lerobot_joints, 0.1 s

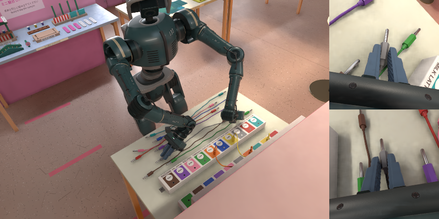R joints 75 13 -128 84 69 -99 -6, 395 -229 22, 0 -78 -63, -100 1 -1, 13. L joints 73 15 -122 66 81 -99 5, 422 259 22, -30 69 -66, 83 53 17, 13. Torso joints 433. Base. Camera 1122 -621 1119, -63 37 -68, 58 81 -9
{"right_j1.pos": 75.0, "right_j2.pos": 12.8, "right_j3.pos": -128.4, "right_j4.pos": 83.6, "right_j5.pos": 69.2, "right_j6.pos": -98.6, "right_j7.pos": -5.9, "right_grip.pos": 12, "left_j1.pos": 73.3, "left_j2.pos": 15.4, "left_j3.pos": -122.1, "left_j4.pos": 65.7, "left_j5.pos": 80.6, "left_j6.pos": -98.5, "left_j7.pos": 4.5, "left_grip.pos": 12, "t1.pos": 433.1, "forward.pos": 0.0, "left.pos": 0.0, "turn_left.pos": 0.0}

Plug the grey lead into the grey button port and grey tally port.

{"right_j1.pos": 78.2, "right_j2.pos": 15.1, "right_j3.pos": -125.2, "right_j4.pos": 86.2, "right_j5.pos": 71.7, "right_j6.pos": -98.5, "right_j7.pos": -2.3, "right_grip.pos": 0, "left_j1.pos": 76.6, "left_j2.pos": 19.3, "left_j3.pos": -119.4, "left_j4.pos": 70.9, "left_j5.pos": 82.0, "left_j6.pos": -98.0, "left_j7.pos": 8.1, "left_grip.pos": 0, "t1.pos": 435.4, "forward.pos": -0.1, "left.pos": 0.1, "turn_left.pos": 0.0}
